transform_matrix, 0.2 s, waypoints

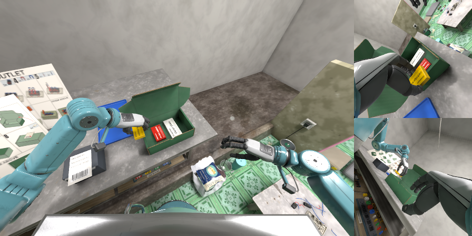R 332 -204 952, 29 61 -74, 32 67 67, 50, tips 15 14 124, 21 79 126, 4 80 125. L 420 169 962, 23 12 -97, -44 90 1, 39, tips 14 -19 124, 21 -72 126, 4 -73 125. Base. Head 0 50. Camera 133 0 1392, 64 0 -77, 0 -100 0
right matrix: -0.905 0.316 0.285 0.332 0.425 0.668 0.611 -0.204 0.002 0.674 -0.739 0.952; gripper: 0.050; thumb: 0.015 0.014 0.124; index: 0.021 0.079 0.126; middle: 0.004 0.080 0.125
left matrix: -0.869 -0.440 0.228 0.420 -0.424 0.898 0.120 0.169 -0.257 0.007 -0.966 0.962; gripper: 0.039; thumb: 0.014 -0.019 0.124; index: 0.021 -0.072 0.126; middle: 0.004 -0.073 0.125
base: 0.000 0.000 0.000
head: 0.000 0.879

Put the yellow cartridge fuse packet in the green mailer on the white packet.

right matrix: -0.905 0.315 0.285 0.332 0.425 0.667 0.611 -0.205 0.003 0.675 -0.738 0.951; thumb: 0.015 0.015 0.124; index: 0.021 0.080 0.126
left matrix: -0.863 -0.453 0.224 0.470 -0.438 0.891 0.118 0.069 -0.253 0.004 -0.967 0.962; gripper: 0.025; thumb: 0.015 -0.030 0.122; index: 0.021 -0.066 0.124; middle: 0.004 -0.069 0.124
base: 0.000 -0.001 0.000
